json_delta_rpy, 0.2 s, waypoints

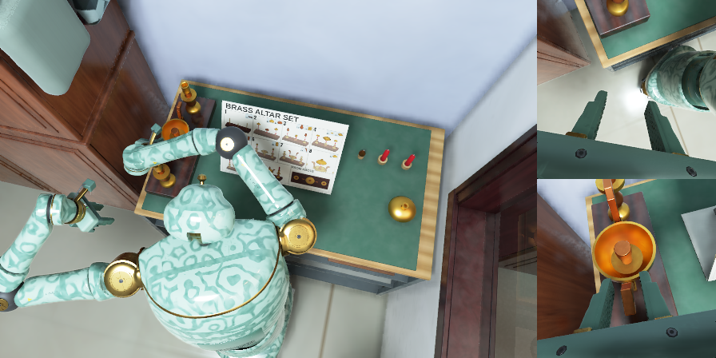R 563 97 187, 57 -30 -77, -46 -89 0, 32. L 331 298 268, 14 -26 -95, -88 -48 0, 47. Base. Camera -107 -131 1444, 34 -6 -94, -23 -97 -2

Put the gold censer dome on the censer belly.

{"right": {"position": {"x": 0.0, "y": -1.6, "z": 21.8}, "rotation": {"roll": 0.4, "pitch": -0.1, "yaw": 0.0}, "grip": 0.33}, "left": {"position": {"x": 0.0, "y": -0.2, "z": 0.1}}, "base": {"forward": -0.1, "left": 0.0, "turn_left": 0.0}}
